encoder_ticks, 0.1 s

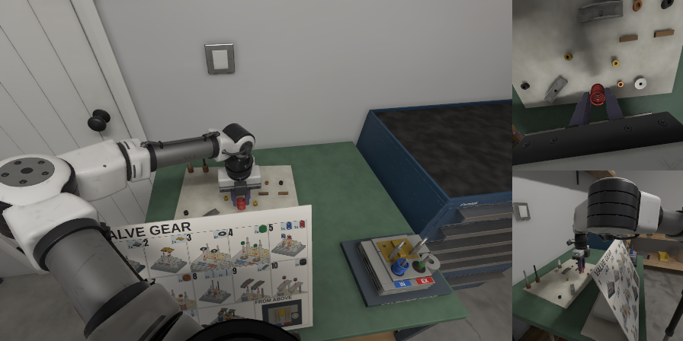R joints -50 102 103 111 -96 -74 -59, 707 -28 84, 1 0 -100, 0 -100 0, 25. Torso joints 682. Base. Camera 251 -11 657, 71 -10 -70, -13 -99 0
1482,3203,3225,3306,956,1212,1380,25,682,0,0,2048

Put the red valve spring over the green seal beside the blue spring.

1475,3249,3171,3318,895,1177,1380,22,682,0,0,2048
